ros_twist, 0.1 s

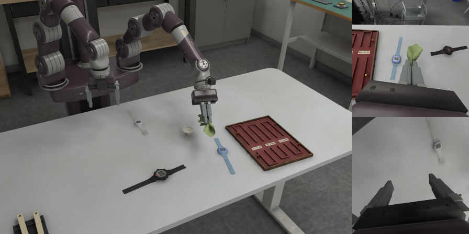R 410 -70 167, 0 0 -100, 34 94 0, 94. L 658 256 118, 69 -26 -68, -35 -94 1, 6. Base. Camera 1540 -401 869, -72 42 -56, 50 87 1

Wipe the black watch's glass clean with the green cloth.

right_twist: {linear: {x: 0.000, y: 0.000, z: 0.000}, angular: {x: 0.00, y: 0.00, z: 0.00}}
right_gripper: {position: 0.094}
left_twist: {linear: {x: 0.010, y: -0.001, z: -0.037}, angular: {x: -0.06, y: 0.05, z: 0.10}}
left_gripper: {position: 0.007}
cmd_vel: {linear: {x: 0.000, y: 0.000}, angular: {z: 0.00}}
